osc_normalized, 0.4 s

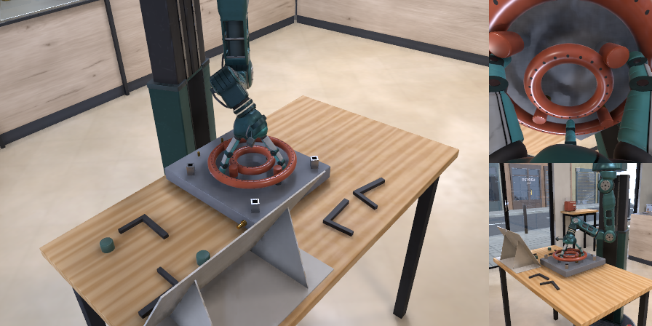R 199 -215 82, -1 0 -100, -99 16 1, 148, tips 0 -98 145, 82 47 148, -83 48 147. Base. Camera 584 -1194 809, -31 76 -57, 94 35 -5

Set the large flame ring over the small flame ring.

[-0.001, -0.001, 0.111, 0.000, 0.000, 0.000, -1.00, 0.000, 0.007, -0.004, -0.007, -0.001, -0.001, 0.007, -0.001, -0.003, 0.000, 0.000, 0.000]
